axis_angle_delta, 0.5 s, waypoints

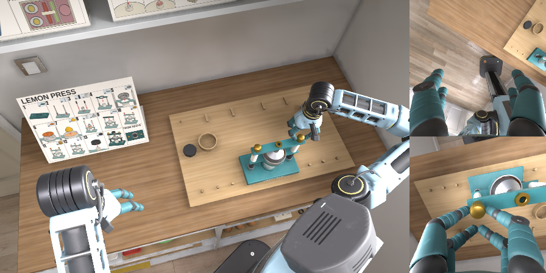R 310 -388 1088, 0 1 -100, 64 77 0, 24, tips 18 -20 130, 19 20 131, -19 8 126, -19 -7 126. L 412 261 1386, 0 0 -100, 0 -100 0, 112, tips 19 66 131, 19 -66 131, -19 -66 131, -19 66 131. Base. Camera 173 210 2047, 33 -32 -89, -69 -72 0

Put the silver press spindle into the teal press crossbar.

right position: 1.3 -2.3 3.0; rotation: 0.00 0.00 1.00 7.0; gripper: 3.8; thumb: 0.1 -0.7 0.1; index: 0.0 0.6 0.0; middle: 0.0 1.8 0.4; ring: 0.0 -1.8 0.4
left position: 0.0 0.0 0.0
